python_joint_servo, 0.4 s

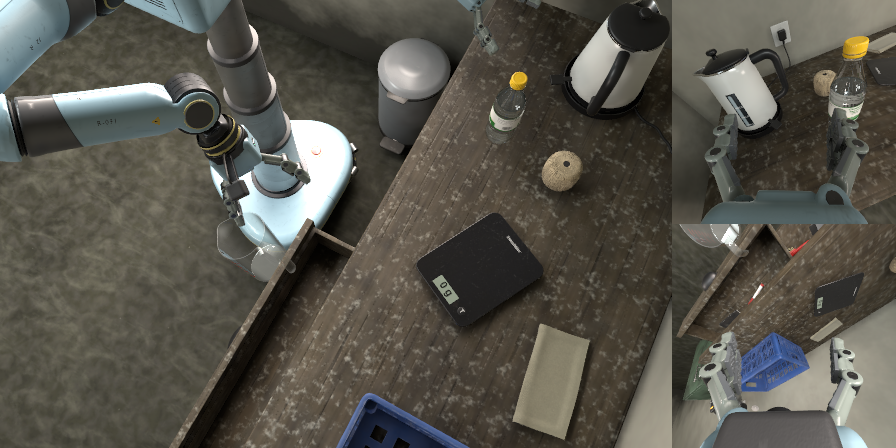R joints -12 108 140 66 -56 -76, 380 -364 1207, 44 -4 -90, 59 77 25, 104. L joints 1 10 101 31 -30 141, 584 248 1056, 93 -21 -29, -29 -91 -28, 104. Torso joints 626. Camera 706 -618 2099, -22 28 -93, 87 48 -7
right.servo_j([-0.203, 1.893, 2.446, 1.157, -0.984, -1.320])
right.gripper.move(0.104)
left.servo_j([0.010, 0.175, 1.760, 0.545, -0.522, 2.464])
left.gripper.move(0.104)
torso.move(0.626)

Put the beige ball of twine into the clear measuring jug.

right.servo_j([-0.098, 1.564, 2.346, 1.231, -1.006, -1.004])
left.servo_j([0.010, 0.174, 1.749, 0.552, -0.513, 2.454])
torso.move(0.629)
